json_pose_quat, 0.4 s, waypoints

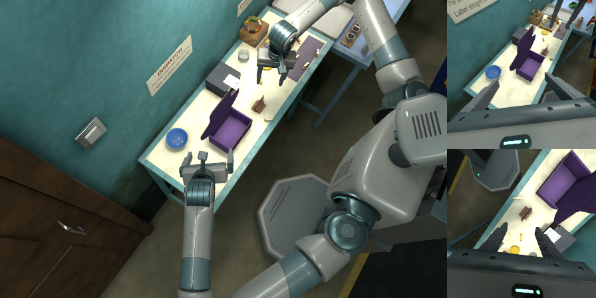R 507 -189 1041, 0 0 -100, 88 47 0, 76. L 523 203 1088, 30 -62 -72, -81 -57 15, 128. Base. Camera 312 482 2083, 17 -30 -94, -84 -54 2
{"right": {"position": [0.507, -0.189, 1.041], "rotation": [0.001, 0.516, 0.857, 0.000], "gripper": 0.076}, "left": {"position": [0.523, 0.203, 1.088], "rotation": [0.231, 0.836, -0.403, 0.292], "gripper": 0.128}, "base": [0.000, 0.000, 0.000]}

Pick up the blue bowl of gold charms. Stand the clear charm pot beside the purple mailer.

{"left": {"position": [0.537, 0.232, 1.073], "rotation": [0.141, 0.848, -0.436, 0.267]}}
